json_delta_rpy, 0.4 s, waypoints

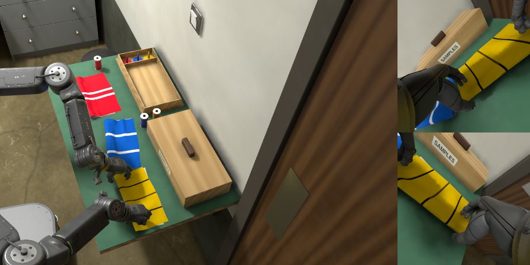R 559 -271 31, 0 0 -100, 98 18 0, 44, tips 13 11 105, 20 68 106, 5 67 106, -8 34 56, -18 33 50. L 527 -94 31, 0 0 -100, -98 -18 0, 43, tips 12 -12 104, 20 -68 105, 5 -67 105, -8 -34 55, -18 -33 50. Base. Camera 455 -907 1335, 25 58 -78, 96 -27 11

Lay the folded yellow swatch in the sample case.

{"right": {"position": {"x": -0.4, "y": 0.2, "z": -16.7}, "rotation": {"roll": 0.0, "pitch": -0.1, "yaw": 0.0}, "grip": 0.42, "thumb": {"thumb_x": 0.0, "thumb_y": 7.2, "thumb_z": -1.0}, "index": {"index_x": 0.0, "index_y": -7.7, "index_z": -1.1}, "middle": {"middle_x": 0.0, "middle_y": -4.9, "middle_z": -1.0}, "ring": {"ring_x": -0.1, "ring_y": 0.1, "ring_z": -0.6}, "little": {"little_x": 0.0, "little_y": 0.0, "little_z": -1.0}}, "left": {"position": {"x": 0.1, "y": -0.4, "z": -17.0}, "grip": 0.41, "thumb": {"thumb_x": 0.5, "thumb_y": -9.3, "thumb_z": -1.0}, "index": {"index_x": 0.0, "index_y": 5.5, "index_z": -1.1}, "middle": {"middle_x": 0.0, "middle_y": 5.3, "middle_z": -1.0}, "ring": {"ring_x": 0.0, "ring_y": 0.2, "ring_z": -1.3}, "little": {"little_x": 0.1, "little_y": 0.0, "little_z": -2.0}}}
